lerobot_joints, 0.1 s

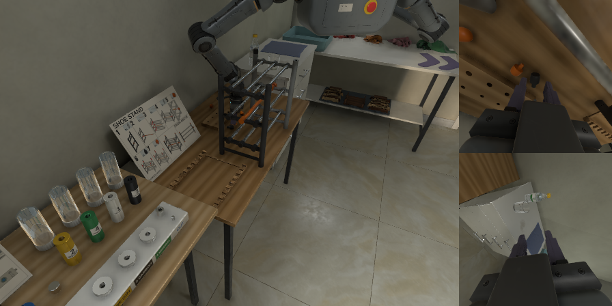R joints 2 55 -2 121 -48 -13 -28, 520 -252 468, 67 55 -50, 37 34 87, 40. L joints 12 60 -71 96 -36 -40 3, 226 365 60, 1 9 -100, -99 15 0, 37. Torso joints 625. Base. Camera -1055 631 862, 77 -15 -62, -19 -98 0
{"right_j1.pos": 2.3, "right_j2.pos": 54.9, "right_j3.pos": -1.9, "right_j4.pos": 120.5, "right_j5.pos": -47.8, "right_j6.pos": -12.6, "right_j7.pos": -28.4, "right_grip.pos": 42, "left_j1.pos": 12.2, "left_j2.pos": 59.8, "left_j3.pos": -70.7, "left_j4.pos": 96.4, "left_j5.pos": -35.9, "left_j6.pos": -39.9, "left_j7.pos": 3.1, "left_grip.pos": 39, "t1.pos": 625.3, "forward.pos": 0.0, "left.pos": 0.0, "turn_left.pos": 0.0}

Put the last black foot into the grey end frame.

{"right_j1.pos": 2.3, "right_j2.pos": 54.8, "right_j3.pos": -1.9, "right_j4.pos": 120.5, "right_j5.pos": -47.8, "right_j6.pos": -12.6, "right_j7.pos": -28.4, "right_grip.pos": 42, "left_j1.pos": 11.6, "left_j2.pos": 56.7, "left_j3.pos": -70.7, "left_j4.pos": 91.0, "left_j5.pos": -33.8, "left_j6.pos": -38.6, "left_j7.pos": 3.4, "left_grip.pos": 39, "t1.pos": 625.3, "forward.pos": 0.1, "left.pos": -0.1, "turn_left.pos": 0.0}
